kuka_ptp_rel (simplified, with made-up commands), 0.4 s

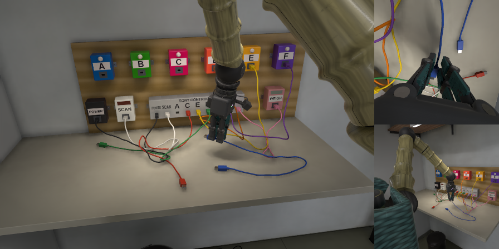R joints 142 18 -69 118 60 -41 -91, 340 -760 94, 13 -6 -99, 42 91 0, 16. Torso joints 608. Base. Camera 386 39 527, 6 -89 -44, -100 -6 -3

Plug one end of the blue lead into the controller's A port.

PTP_REL {A1 -13.22, A2 -2.51, A3 -2.49, A4 -13.39, A5 2.56, A6 -10.74, A7 38.44}
GRIP(0.2)
